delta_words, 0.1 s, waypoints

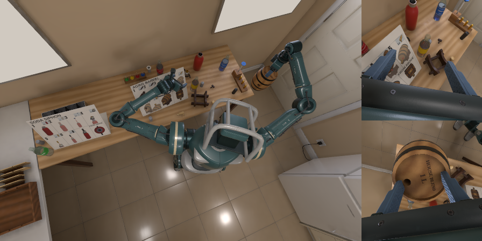R 626 895 609, 1 100 -1, -65 0 -76, 69. L 62 1000 584, 47 65 60, 79 0 -62, 91. Base. Camera 1380, 7 95 29, 100 -7 0

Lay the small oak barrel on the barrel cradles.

R left 1 up 2 ccw 1 open 5 L left 1 tipaway 0 B502491486
